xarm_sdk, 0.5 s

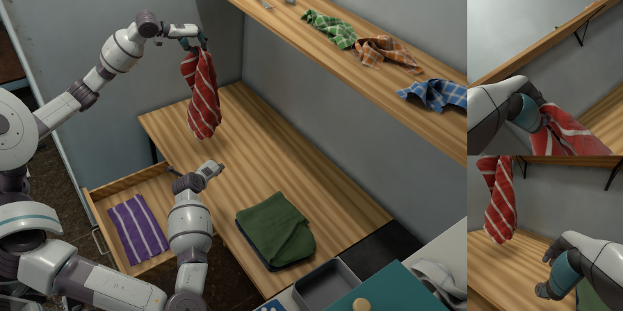R 732 -49 1024, 19 41 -89, 95 15 27, 52, tips 21 22 154, 30 95 155, 6 95 154. L 919 323 1356, 43 -9 -90, -88 18 -44, 0, tips 23 -54 151, 30 -72 155, 6 -68 152. Base. Camera 235 -977 2212, 39 58 -71, 84 -54 2
right.set_servo_cartesian([732.0, -49.2, 1023.9, 163.0, -21.2, 105.1])
right.set_gripper_position(374)
right.move_thumb(21.3, 21.8, 153.7)
right.move_index(29.7, 94.5, 154.6)
right.move_middle(6.0, 94.7, 154.5)
left.set_servo_cartesian([919.4, 323.4, 1355.9, -154.1, -0.1, -101.3])
left.set_gripper_position(0)
left.move_thumb(23.0, -53.7, 150.8)
left.move_index(29.8, -71.7, 155.0)
left.move_middle(6.4, -67.7, 151.9)
base.move(0.0, 0.0, 0.0)

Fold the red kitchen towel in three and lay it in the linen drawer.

right.set_servo_cartesian([732.0, -49.4, 1023.8, 163.0, -21.2, 105.1])
right.set_gripper_position(378)
right.move_thumb(21.3, 21.6, 153.8)
right.move_index(29.7, 94.6, 154.6)
right.move_middle(6.0, 94.2, 154.5)
left.set_servo_cartesian([925.3, 271.5, 1407.3, -150.0, 0.0, -105.3])
left.set_gripper_position(3)
left.move_thumb(24.9, -74.9, 141.5)
left.move_index(28.8, -50.9, 146.7)
left.move_middle(6.3, -64.3, 150.4)
base.move(0.1, 0.0, 0.0)
